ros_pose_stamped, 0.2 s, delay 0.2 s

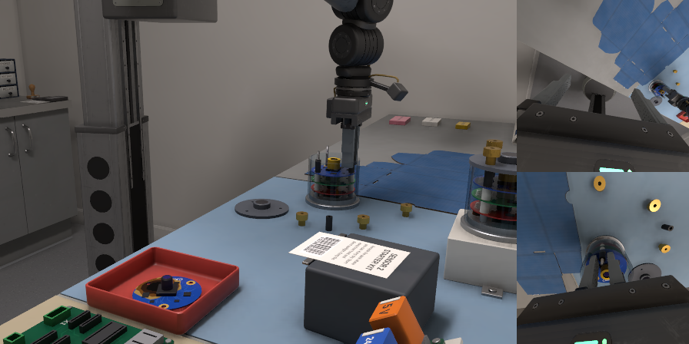R 519 -343 908, 0 0 -100, -25 -97 0, 18. L 626 91 1248, 0 0 -100, 0 -100 0, 110. Base. Camera 515 -1281 1130, -17 95 -26, 98 18 1
right_pose: {position: {x: 0.5191, y: -0.3427, z: 0.9075}, orientation: {x: 0.992, y: -0.128, z: -0.001, w: 0.000}}
right_gripper: {position: 0.0176}
left_pose: {position: {x: 0.6264, y: 0.0905, z: 1.2482}, orientation: {x: 1.000, y: 0.000, z: -0.001, w: 0.000}}
left_gripper: {position: 0.1100}
base: {forward: 0.0000, left: 0.0000, turn_left: 0.000}

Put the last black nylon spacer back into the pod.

right_pose: {position: {x: 0.5169, y: -0.3530, z: 0.9427}, orientation: {x: 0.987, y: -0.158, z: -0.001, w: 0.000}}
left_pose: {position: {x: 0.6262, y: 0.0905, z: 1.2483}, orientation: {x: 1.000, y: 0.000, z: -0.001, w: 0.000}}
